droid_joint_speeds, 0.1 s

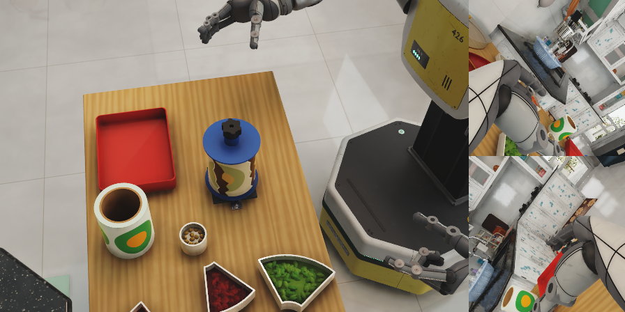R joints 43 61 -13 144 -152 88 -31, 575 -183 944, 75 65 -12, 63 -76 -13, 104, tips 9 -10 133, 25 112 135, 7 113 135, -11 113 131. L joints 2 51 36 135 76 -55 90, 527 407 964, 47 -88 -7, -88 -47 2, 59, tips 10 1 134, 16 -101 136, 6 -47 80, -11 -44 71. Torso joints 446. Base. Camera 982 701 1805, -26 -54 -80, -90 43 0

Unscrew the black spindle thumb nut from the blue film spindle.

[0.00, 0.00, 0.00, 0.00, 0.00, 0.00, 0.00, 0.00, 0.000, 0.000, 0.000, 0.000, 0.000, 0.000, 0.000, 0.000, 0.000, 0.000, 0.000, 0.000, 0.31, 0.25, -0.44, 0.03, -0.14, 0.03, -0.39, 0.55, 0.005, -0.032, 0.000, 0.000, 0.033, -0.001, 0.000, 0.000, 0.000, 0.000, 0.000, 0.000, 0.000, 0.000, 0.000, 0.00]
